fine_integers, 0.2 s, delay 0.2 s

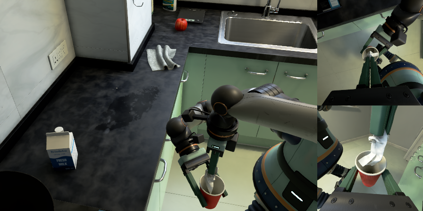R 322 -130 69, 9 91 -40, 100 -9 0, 58. L 326 -151 179, 0 -3 -100, -82 -57 2, 2. Camera 705 174 782, -42 -65 -63, -84 55 0
32246,-13015,6860,-15840,-14443,-10446,5789,32625,-15052,17863,27613,-14358,161,185

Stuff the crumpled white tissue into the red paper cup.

32255,-13010,6855,-15839,-14443,-10443,5656,32165,-14383,12249,27613,-14287,188,0
